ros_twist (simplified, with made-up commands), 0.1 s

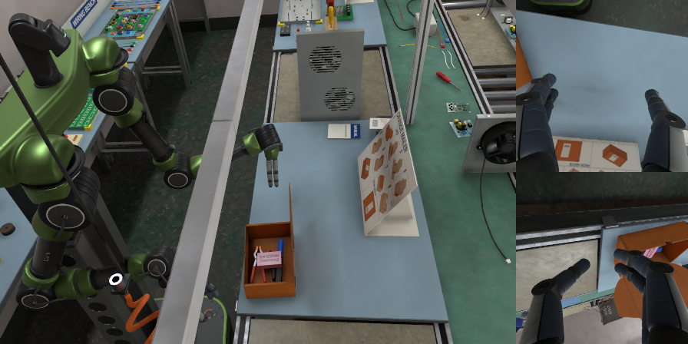R 321 -221 141, 47 23 -85, -6 97 23, 35, tips 0 -26 146, 12 25 147, -12 26 147. L 522 340 143, 0 -1 -100, 6 100 -1, 126, tips 0 73 146, 12 -72 147, -12 -72 147. Base. Camera 595 -920 1342, -8 72 -69, 99 0 -11

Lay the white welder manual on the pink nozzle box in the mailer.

right_twist: {linear: {x: -0.006, y: -0.013, z: -0.001}, angular: {x: 0.02, y: -0.01, z: 0.00}}
right_gripper: {position: 0.035}
right_thumb: {thumb_x: 0.000, thumb_y: 0.000, thumb_z: 0.000}
right_index: {index_x: 0.000, index_y: 0.000, index_z: 0.000}
right_middle: {middle_x: 0.000, middle_y: 0.000, middle_z: 0.000}
left_twist: {linear: {x: -0.006, y: -0.013, z: 0.008}, angular: {x: 0.02, y: -0.01, z: 0.00}}
left_gripper: {position: 0.126}
left_thumb: {thumb_x: 0.000, thumb_y: 0.000, thumb_z: 0.000}
left_index: {index_x: 0.000, index_y: 0.000, index_z: 0.000}
left_middle: {middle_x: 0.000, middle_y: 0.000, middle_z: 0.000}
cmd_vel: {linear: {x: 0.031, y: 0.073}, angular: {z: -0.02}}
